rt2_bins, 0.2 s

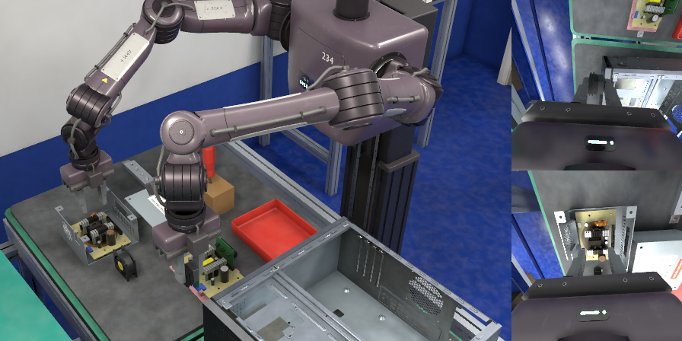R 626 -207 115, 0 0 -100, -100 -9 0, 42. L 621 252 276, 0 0 -100, -100 -7 0, 28. Base. Camera 1034 1040 1183, -46 -65 -61, -83 56 2

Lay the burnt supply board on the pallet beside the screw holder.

0 131 129 126 127 128 124 159 128 128 128 128 128 128 218 128 128 128
